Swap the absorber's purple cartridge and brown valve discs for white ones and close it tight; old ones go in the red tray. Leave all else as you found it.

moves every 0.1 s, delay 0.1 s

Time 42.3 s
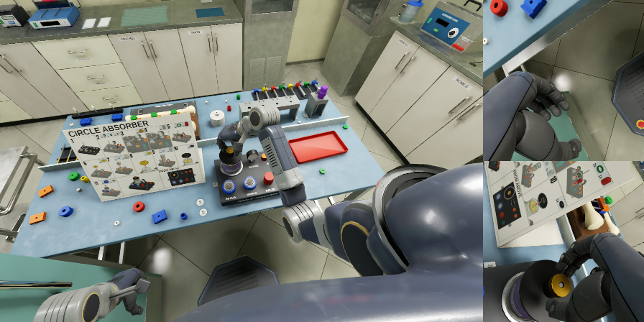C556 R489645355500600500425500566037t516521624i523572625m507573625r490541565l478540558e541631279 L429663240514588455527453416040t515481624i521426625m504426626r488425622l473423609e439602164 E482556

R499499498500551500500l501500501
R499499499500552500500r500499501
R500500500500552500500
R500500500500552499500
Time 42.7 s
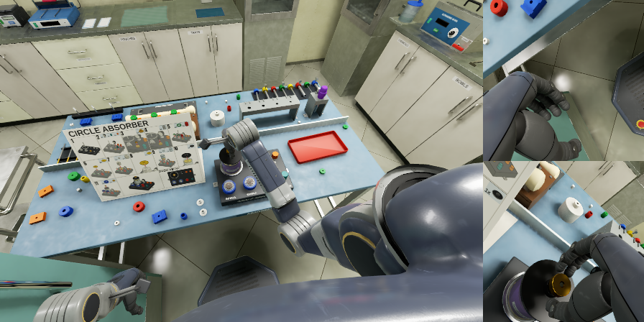C556 R489645355499600500492500600037t515521624i523572625m507573625r490540566l479540559e537631276 L429663240514588455527453416040t515481624i521426625m504426626r488425622l473423609e439602164 E482556

R500500499500552499500
R500499499500552499500
R500499500500552500500
R500499500500553500500
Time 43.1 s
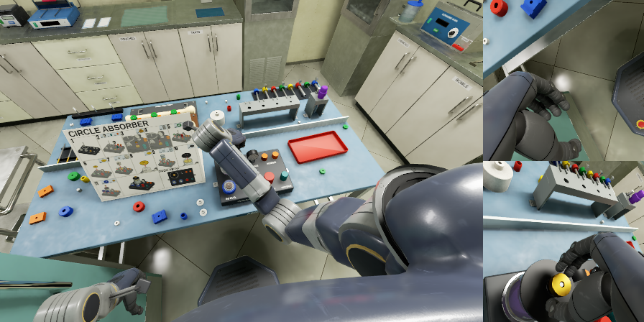C556 R489645355500600501564500577037t515521624i523572625m507573625r490540566l479540559e525626284 L429663240514588455527453416040t515481624i521426625m504426626r488425622l473423609e439602164 E482556

R500499499499546500500t500505500i500496500m500495500
R501499499499525500500
R502499499500506500500t499505500i500496500m500495500
Rt499505500i500496500m500499500
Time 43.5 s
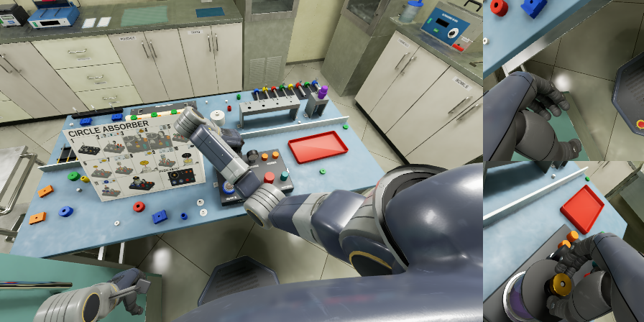C556 R489645355500600500590500543028t515526624i523568625m507569626r490540566l479540559e516620289 L429663240514588455527453416040t515481624i521426625m504426626r488425622l473423609e439602163 E482556

Rt500504500i500496500
R501500499t500501500i501500500m500498500
Rt501508498i500497499m500495498r500500499l500500499
Rt501514496i499494498m499492497r500500497l500500497
hold
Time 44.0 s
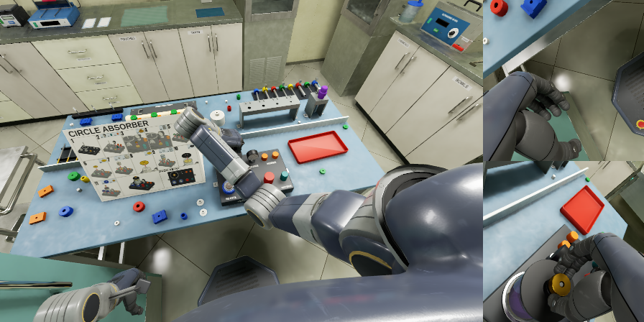C556 R489645355500600500590500544024t515528624i524567625m506567625r490540565l479540558e516620289 L429663240514588455527453416040t515481624i521426625m504426626r488425622l473423609e439602163 E482556

Rt501510497m500494498r500500497l501500498
Rr500500497l501501498
Rr500500497l501501498
Rr500500497l500500498
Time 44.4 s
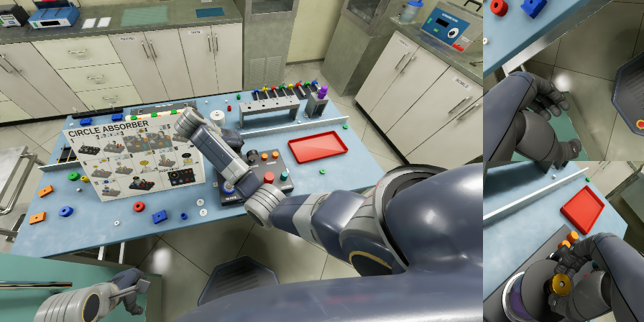C556 R489645355500600500590500544023t515528624i524566625m507567625r490540561l479540555e516620289 L429663240514588455527453416040t515481624i521426625m504426626r488425622l473423609e439602163 E482556

Rr500500497l500500498
R501500499500499500500
R501500499500485500500m500495498r500501498l500501498
R501500499500464500500
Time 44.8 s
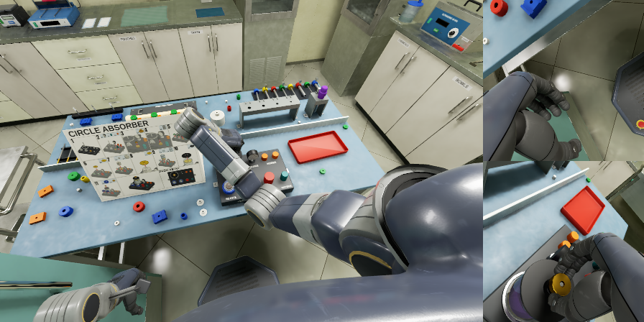C556 R489645355500600500585500552023t516528624i524566625m507567625r490540558l479541553e518621288 L429663240514588455527453416040t515481624i521426625m504426626r488425622l473423609e439602163 E482556

R502500499500452500500
R502500499500449500500t500512497r499501499l500501499
R501500500500449500500t500514496i499494498m499494498
R501500500500449500500t500515495i499493498m499493498r500501499
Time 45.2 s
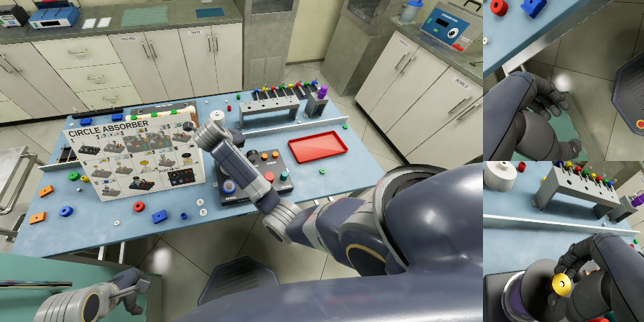C556 R489645355500600500528500596023t516528624i524566625m506566625r490541557l478542551e532629280 L429663240514588455527453416040t515481624i521426625m504426626r488425622l473423609e439602164 E482556

R501499499500449500500t500516495r500501499
R501499499500449500500
R501500500500449501500t500515496r500501499
R501500500500448501500
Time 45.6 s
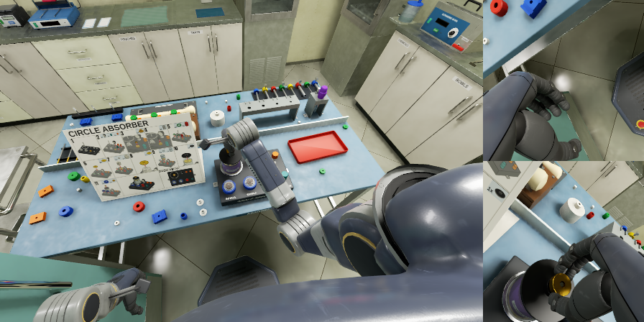C556 R489645355500600499453501588022t516529624i524566625m506566625r490542556l478542551e539632276 L429663240514588455527453416040t515481624i521426625m504426626r488425622l473423609e439602164 E482556

R501499500500448500500
R501500500500448500500
R500500500500448500500
R500499500500448500500
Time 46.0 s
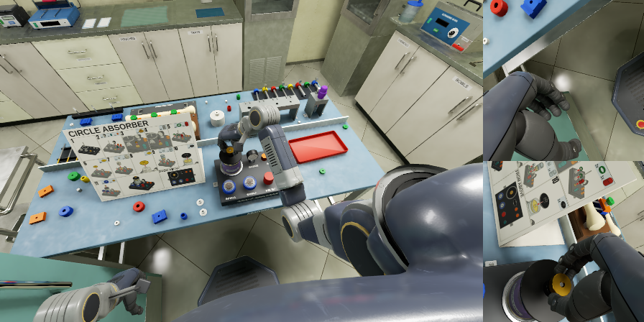C556 R489645355501600500405500530022t516528624i524566625m506566625r490543556l478542551e540628287 L429663240514588455527453416040t515481624i521426625m504426626r488425622l473423609e439602164 E482556

R500499499500448500500
R500499499499448500500
R500499499499448500500t498516495m501494498
R500499499499449500500t498514496i499494499m501495499
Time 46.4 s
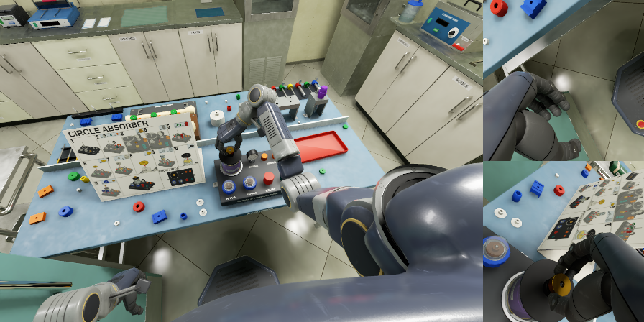C556 R489645355500600501411500455022t516528624i524566625m506566625r490543556l478542551e540617304 L429663240514588455527453416040t515481624i521426625m504426626r488425622l473423609e439602163 E482556

R500499499500463499500t499506498i500497499m500498499
R500499499500483499500t500499500i500500499m499500500
R500499498500494499500t500498500i500501500m499501500
Rt500497500i499503500m500503500
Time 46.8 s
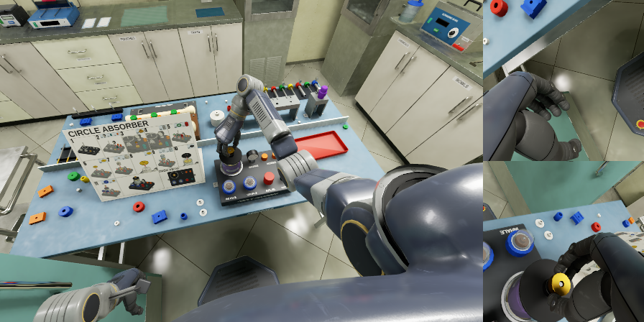C556 R489645355499600501431500428026t516526624i524567624m506567625r490543556l478542551e538610311 L429663240514588455527453416040t515481624i521426625m504426626r488425622l473423609e439602163 E482556

R501500498499514499500t500497500i500504500m500504500
R501500498499535500500t500497500i500503500
R501500498500548500500i500501500m500502500
R501499498500552500500t500498500m500502500r500498502l500499501
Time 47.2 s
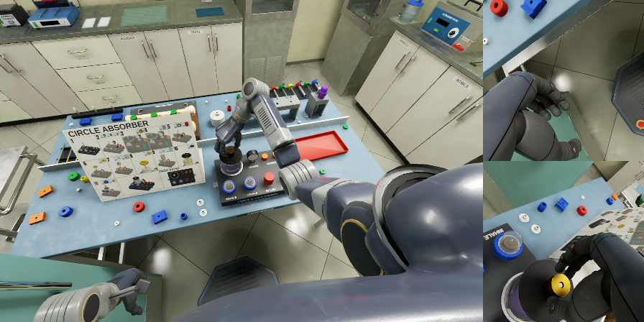C556 R489645354500600500407500464033t516523624i524571625m506571625r490543556l478542551e540619301 L429663239514588455527453416040t515481624i521426625m504426626r488425622l473423609e439602163 E482556

R501499499500552500500i500501500r500498506l501498505
R500499499500552500500t499498500i500501501r500500505l500499504
R500500499500552500500i500501501r500499503l500499505
R500500499500552500500i500501500m501500500r500500502l500499504
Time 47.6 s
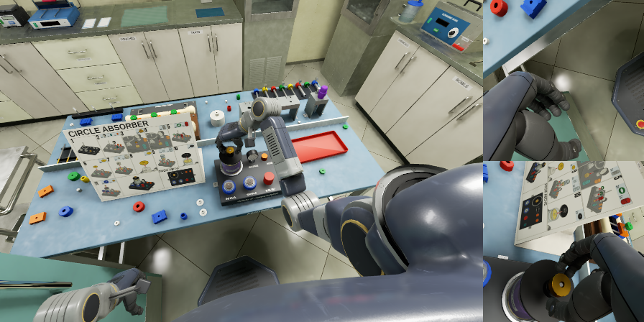C556 R489645355500600500409500541036t515521624i524572625m506572625r490541561l478540556e541629284 L429663240514588455527453416040t515481624i521426625m504426626r488425622l473423609e439602163 E482556

R500499499500552500500r500500502
R499499498500552500500r500500502l501499502
R499500499500552500500r500500502
R499500499500552499500r500500502
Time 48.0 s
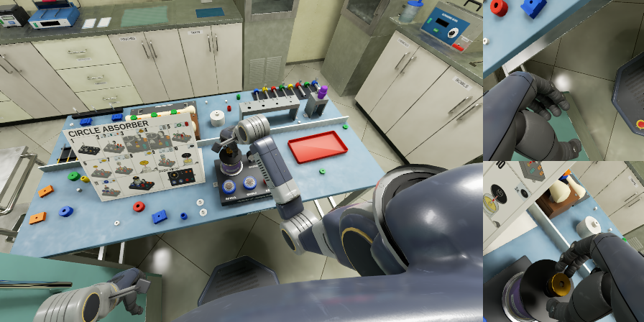C556 R489645355500600500464500593036t515521624i524572625m507572625r490541564l479539559e539632275 L429663240514588455527453416040t515481624i521426625m504426626r488425622l473423609e439602164 E482556

R500500499500552499500r500500502
R500499500500552500500
R500499500500552500500
R500499500500552499500
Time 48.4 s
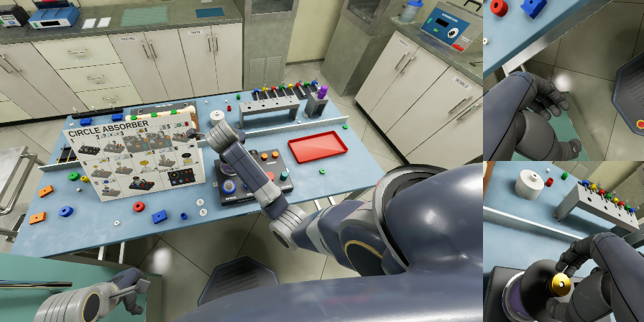C556 R489645355499600500540500592036t515521624i524572625m507572625r490541566l479539559e530629281 L429663240514588455527453416040t515481624i521426625m504426626r488425622l473423609e439602164 E482556

R500500500500552499500
R500499499500552500500t500501500m500498500
R500499498500536500500t500504500i500496500m500495500
hold
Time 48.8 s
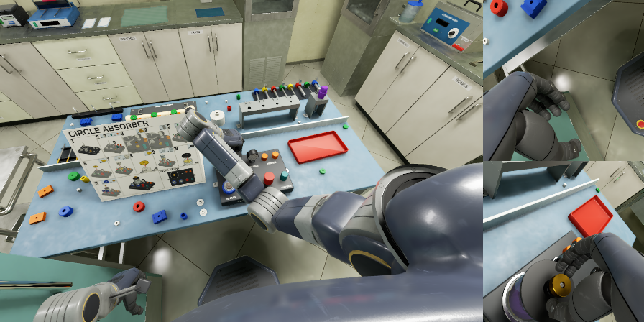C556 R489645355500600501589500545034t515522624i524571625m507570625r490541566l479539559e516620289 L429663240514588455527453416040t515481624i521426625m504426626r488425622l473423609e439602163 E482556

R502499499t500504500i500496500m500495500
R502499499499497500500t500503501i500496501m499500500
R502500499499482500500t500503500
R501500500500463501500t500504500i500495500
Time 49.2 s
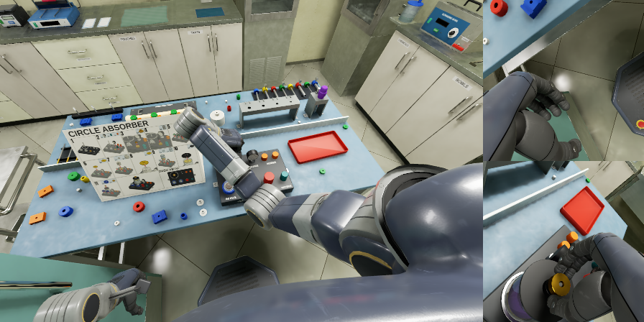C556 R489645355500600500585500553027t515526625i524567626m506569626r490541566l479539559e518621288 L429663240514588455527453416040t515481624i521426625m504426626r488425622l473423609e439602163 E482556

R501500499500452501500t500502499i500497499m500498499
R501499498500449500500t500508498i499495498m500495498r500500499l500501499
R502499499501449500500t501514496i499493498m500492498r500500497l500500498
R501499499501449501500t501517495i498490497m500492497l501500497
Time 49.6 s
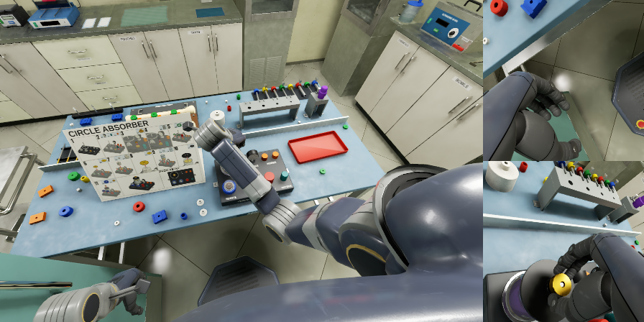C556 R489645354500600499527500596023t516528624i524566625m506567625r490541564l479539558e532629279 L429663240514588455527453416040t515481624i521426625m504426626r488425622l473423609e439602163 E482556

R501499499500449501500m500493498r500500497l501500497
R501499499500449500500r500500497
R501499500500449500500l500500498
R501499500500449501500t500516496r499500497l500500498
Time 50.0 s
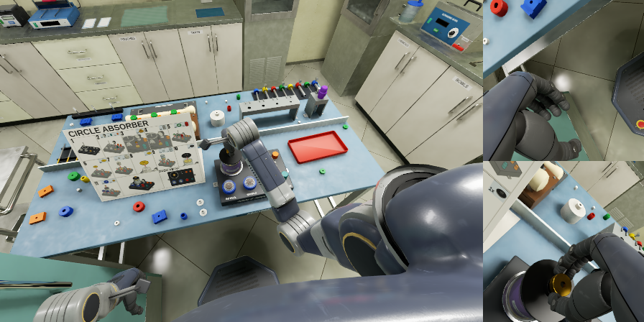C556 R489645354501600499452501588022t516529624i523565625m506567625r491540561l479539555e539631276 L429663240514588455527453416040t515481624i521426625m504426626r488425622l473423609e439602164 E482556

R501499500500449501500
R501499500500448501500i499491498r500501497l500501498
R501499500500448501500
R501499500500449501500
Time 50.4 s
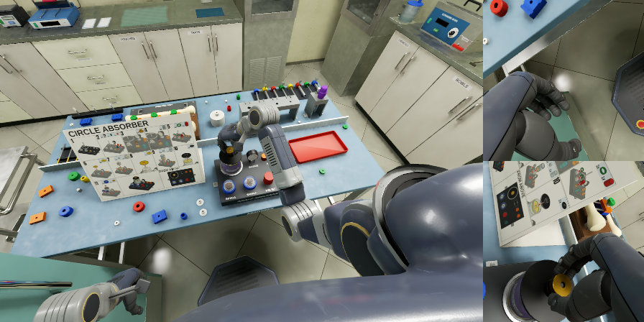C556 R489645354501600500404501530023t516528624i524565625m506566625r490541558l479540553e540628287 L429663240514588455527453416040t515481624i521426625m504426626r488425622l473423609e439602164 E482556

R501499500500449500500t500517495r500501499l500501499
R500499500500448500500
R500499500500448500500
R500499500500449500500t500515496i499493498m500494498r499501499l500501499
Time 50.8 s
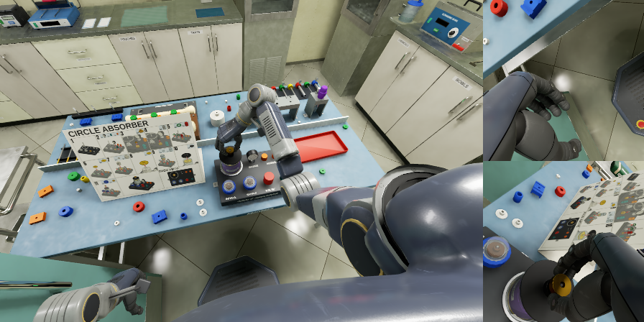C556 R489645355500600500411500455022t516528624i524565626m506566625r490542557l478541552e539617304 L429663240514588455527453416040t515481624i521426625m504426626r488425622l473423609e439602164 E482556

R500499500500464500500t500507498i500497499m500497499
R500499499500483500500t500499500i500501500m500501500r500499500l500499500
Rt500498500i500501500m500502500r501499501l500499501
Rt500497500i499503500m500503500
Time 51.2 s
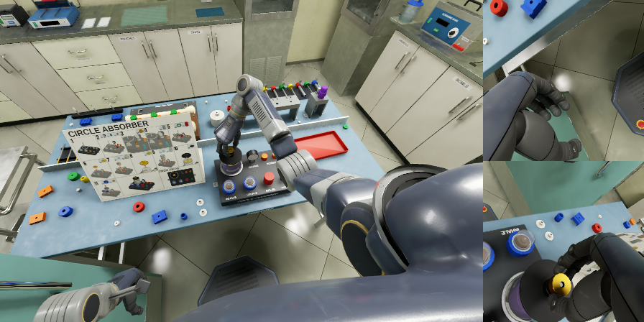C556 R490645355500600500431500427026t516526624i524566626m506568625r490541557l478541551e537610311 L429663240514588455527453416040t515481624i521426625m504426626r488425622l473423609e439602163 E482556

Rt500496500i499504500m500504500
Rt500495500i500506500m500504500r500499502l501499502
Rr499500504l501498503
Ri500502500r499499503l501499505
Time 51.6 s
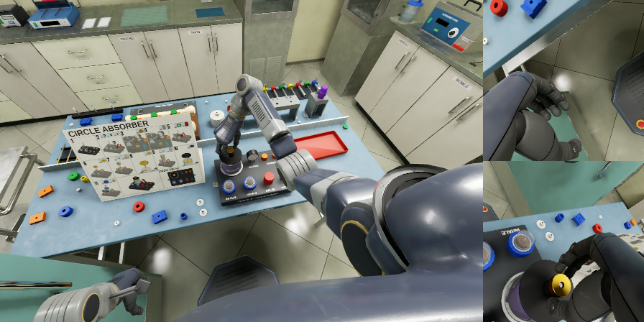C556 R489645355500600500431500428036t515522624i524572626m506572625r491541559l479540554e537610311 L429663240514588455527453416040t515481624i521426625m504426626r488425622l473423609e439602163 E482556

R501499499500516500500
R500499499500537500500r500501504l500500503
R501500498500549500500r500501504
R502499498500552500500l500500502
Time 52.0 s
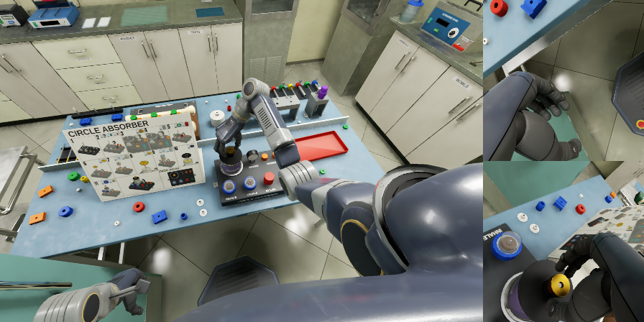C556 R489645354500600500406500465037t515521624i523573626m506573625r490541564l478539558e540619301 L429663239514588455527453416040t515481624i521426625m504426626r488425622l473423609e439602163 E482556

R501499499500553500500r500500502
R500500499500553500500r500499501
R499500499500552500500r500499501
R499499499500552500500
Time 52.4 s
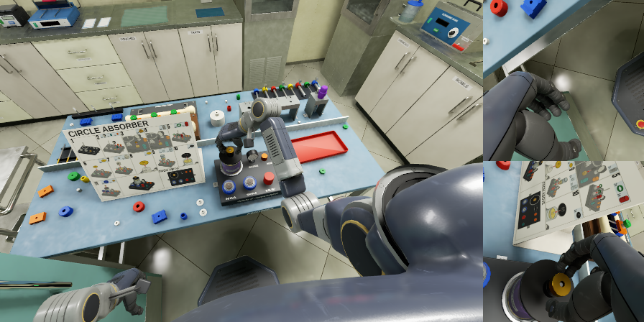C556 R489645355500600500410500543037t515521624i523573626m506573625r490541566l478539559e540629284 L429663240514588455527453416040t515481624i521426625m504426626r488425622l473423609e439602163 E482556

R500499499500552500500
R500500498500552500500
R500500499500552500500
R500499499500553500500
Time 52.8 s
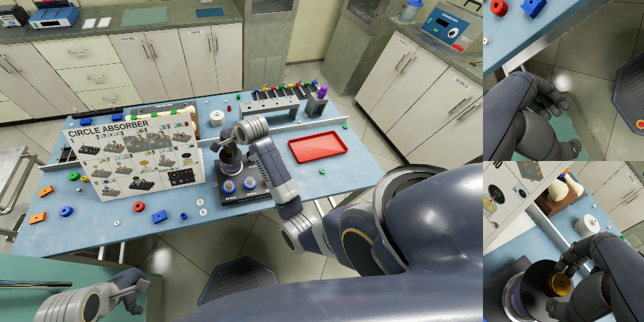C556 R489645354500600499466501594037t515521624i523573626m506573625r490540566l478539559e538632275 L429663240514588455527453416040t515481624i521426625m504426626r488425622l473423609e439602164 E482556

R499499500500553499500
R499500500500553499500
R500500500500553499500
R501499500500553499500
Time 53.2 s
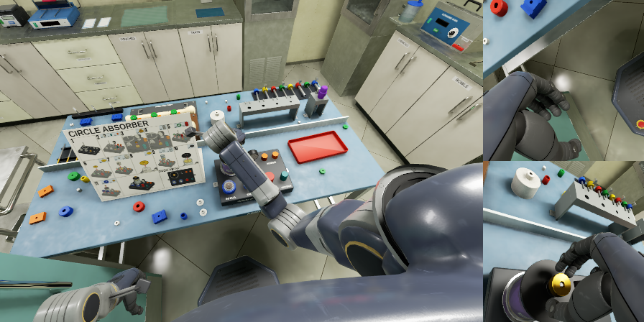C556 R489645355500600500543500590037t515521624i523573626m506573625r490540566l478539559e529628281 L429663240514588455527453416040t515481624i521426625m504426626r488425622l473423609e439602164 E482556

R500499499500546500500
R500499499500537500500
R501499499500531500500
R501499499500526500500t500505500i500494500m500495500e476485505
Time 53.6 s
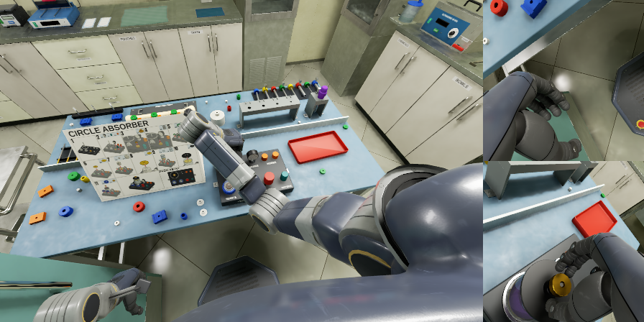C556 R489645355500600501587500550037t515521624i523573626m506573625r490540566l478539559e517621288 L429663240514588455527453416040t515481624i521426625m504426626r488425622l473423609e439602163 E482556

hold
Rt499505500i500494500m500495500
R502500499499498500500t499504500i500493500m500498500
R501500499499492500500t500504500i500499499m500501500
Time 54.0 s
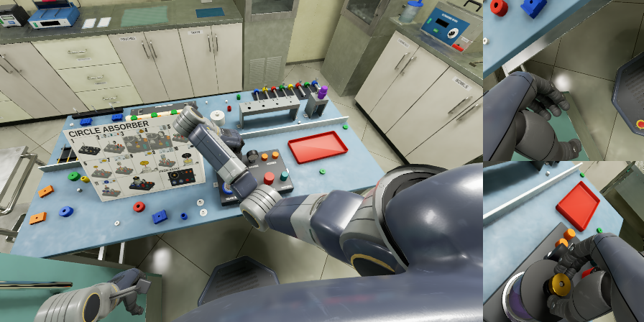C556 R489645355500600500592500540026t515526624i524566626m506568625r490540566l478539559e514619288 L429663240514588455527453416040t515481624i521426625m504426626r488425622l473423609e439602163 E482556

R501499499500474500500t500501500i500497499m500499500
R501499499500459500500t501507498i499494498m500496499r500500499l501500499
R501499499500453500500t501513496i499490498m500492498r500500497l501500497
R501499499500452501500t502517495i499490497m500492497
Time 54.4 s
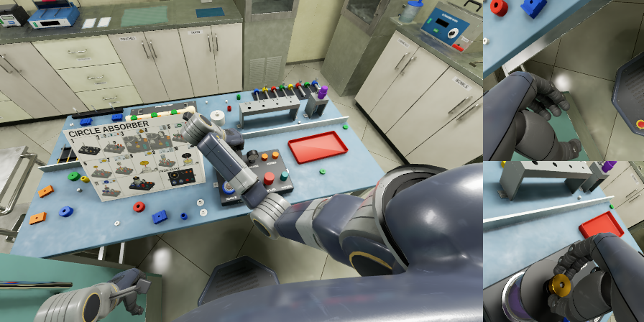C556 R489645355500600499559500580023t515528624i524565625m506567625r490540565l479539558e524626282 L429663240514588455527453416040t515481624i521426625m504426626r488425622l473423609e439602163 E482556

R501499499500452501500r500500497l501500497
R501498499500452500500i498490497m500492497r500500497
R501498499501452500500l500500498
R501499499501452500500t502517495r500500497l500500498
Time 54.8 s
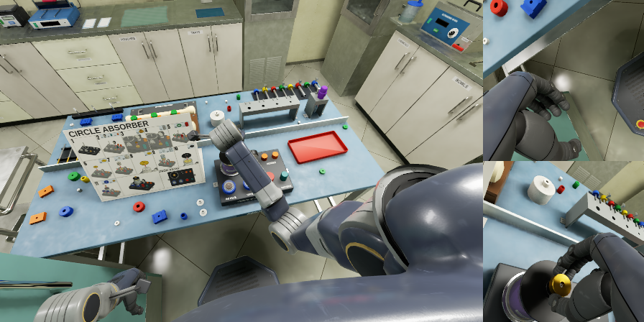C556 R489645355500600499491501600022t515528624i524564625m506566625r490540561l479539555e535631275 L429663240514588455527453416040t515481624i521426625m504426626r488425622l473423609e439602164 E482556

R502499499500452500500
R502499499500452500500t503517495r500501497l500501498
R501499499500452501500
R501499499500451500500
